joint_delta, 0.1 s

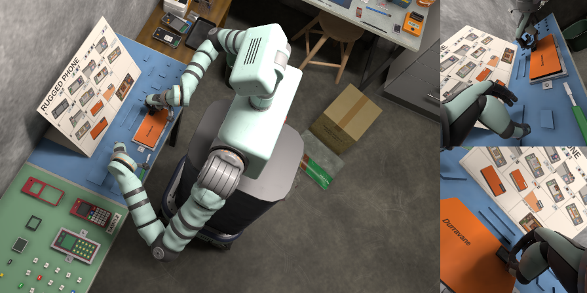R joints 43 30 -74 116 43 -111 123, 371 -42 826, 1 0 -100, 100 0 1, 0, tips 14 35 90, 16 42 91, 5 38 53. L joints 9 45 -20 122 -151 79 147, 376 198 862, 0 0 -100, -65 76 0, 45, tips 12 -11 104, 18 -68 106, 4 -69 106. Torso joints 294. Base. Camera 80 625 2297, -1 -40 -92, -91 -38 17

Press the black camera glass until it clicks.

R500499502503504493501501t504519485i504482484m500500500 L499500500501500500500499t500500500i500500499m500500500 B500500500
